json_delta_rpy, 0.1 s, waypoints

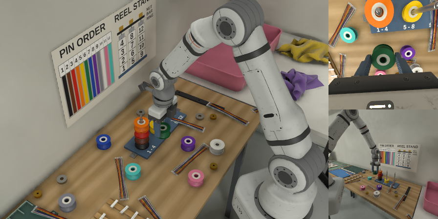R 269 -425 932, 0 0 -100, -81 -59 0, 55. Base. Camera 627 495 1896, -27 -70 -66, -93 36 1

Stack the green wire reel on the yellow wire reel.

{"arm": {"position": {"x": -27.8, "y": -81.8, "z": 49.6}, "rotation": {"roll": 0.1, "pitch": 0.2, "yaw": 0.1}, "grip": 0.46}, "base": {"forward": 0.6, "left": 0.0, "turn_left": 0.0}}
